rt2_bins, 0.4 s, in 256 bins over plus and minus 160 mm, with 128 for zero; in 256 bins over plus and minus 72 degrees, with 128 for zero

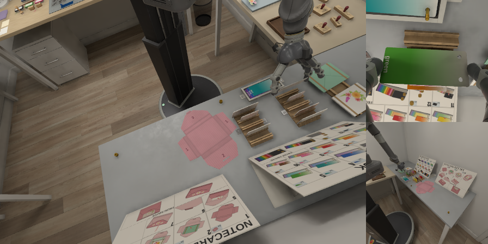R 610 -3 882, 42 -28 -86, 56 83 0, 125, tips 0 -77 176, 30 110 168, 0 71 178, -30 109 169. Base. Camera 562 -574 1516, -35 26 -90, 81 57 -16

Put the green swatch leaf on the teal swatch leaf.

0 108 124 129 144 151 130 71 128 128 128 128 128 128 128 128 128 128 128 128 128 128 128
